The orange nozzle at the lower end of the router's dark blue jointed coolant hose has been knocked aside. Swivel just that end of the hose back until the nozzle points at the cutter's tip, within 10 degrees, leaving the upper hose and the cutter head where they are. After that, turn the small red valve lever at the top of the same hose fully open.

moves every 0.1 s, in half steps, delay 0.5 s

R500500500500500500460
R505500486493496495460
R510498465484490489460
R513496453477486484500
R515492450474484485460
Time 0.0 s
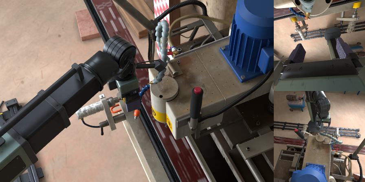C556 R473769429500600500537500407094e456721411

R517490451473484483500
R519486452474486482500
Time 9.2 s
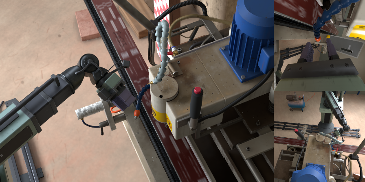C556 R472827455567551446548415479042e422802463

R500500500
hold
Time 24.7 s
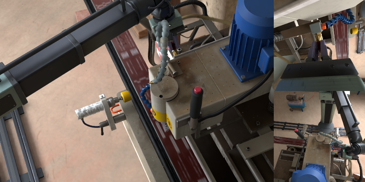C556 R509791489521594473406512469011e478746487

R500498500
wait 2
R499496502497498498500
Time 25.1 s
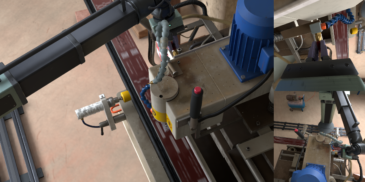C556 R509791488521594472405512470016e479746487

R496492502491494496500
R494490505486496493500
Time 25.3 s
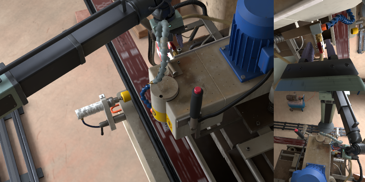C556 R509791488521594472405513471044e479746487

R493486507484500489500
R493482510484504484500
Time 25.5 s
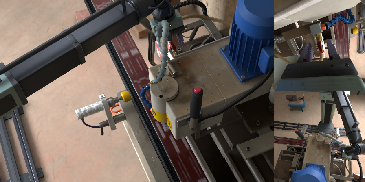C556 R509791488521594472405513472044e479746487

R492482511485506483500
R482486502489514488500
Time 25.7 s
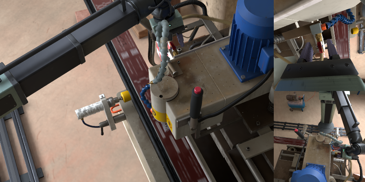C556 R509791488522593471405514471044e478746487

R465492480495526494500
R454498465498534499500
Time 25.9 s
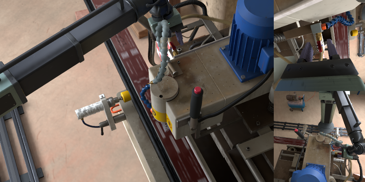C556 R508790489525591467406514469044e476746490

R447500461500536500500
R445500460499536502500
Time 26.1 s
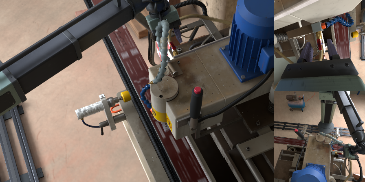C556 R508788490530587461407518469044e474746493

R443500460499536502500
R440500456500534500500
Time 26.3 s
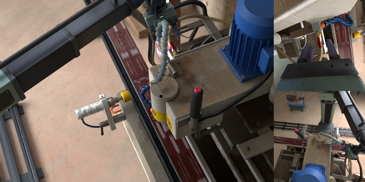C556 R506786490532584456406521472044e471746496

R437500451500532500500
R433500442501524503500
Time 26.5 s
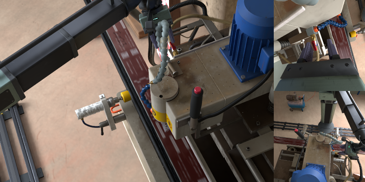C556 R501786487527583451404522484044e469746494

R435500428
R434500420500502500500
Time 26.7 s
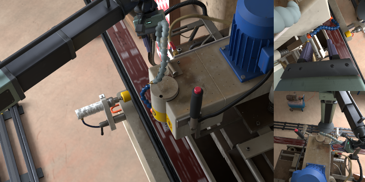C556 R494786482520583448402522498044e466746491

R433500417
R432500419
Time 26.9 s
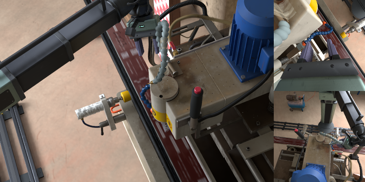C556 R488786478513583446403522510044e463746488

R434500420
R448500437
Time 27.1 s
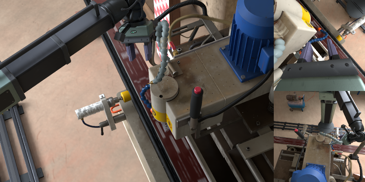C556 R480786472507583445404522520044e458746482

R476500471
hold
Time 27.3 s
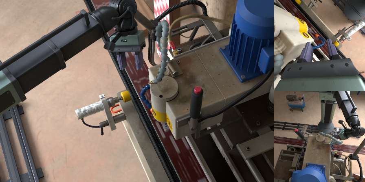C556 R473786463507583445405522521044e450746474

hold
hold
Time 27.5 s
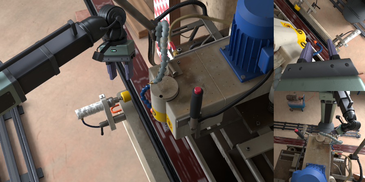C556 R465786454507583445405522521044e443746465

hold
R500500500
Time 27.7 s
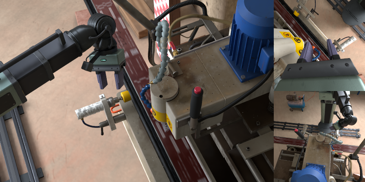C556 R459786447507583445405522521044e436746458

hold
hold
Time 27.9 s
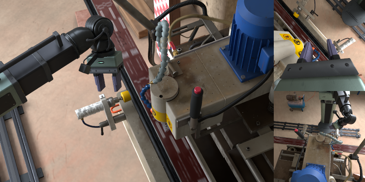C556 R459786446507583445405522521044e435746457

hold
hold
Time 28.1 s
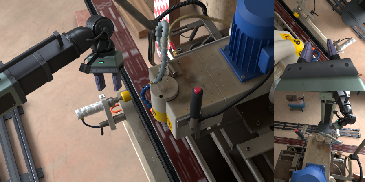C556 R459786446507583445405522521044e436746457

hold
hold
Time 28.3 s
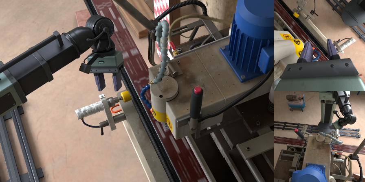C556 R459786446507583445405522521044e436746457

hold
hold
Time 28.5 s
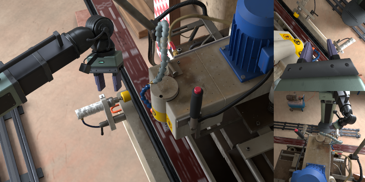C556 R458786446507583445405522521044e436746457

hold
hold
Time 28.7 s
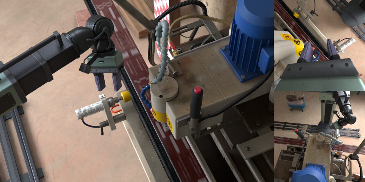C556 R459786446507583445405522521044e436746457

done
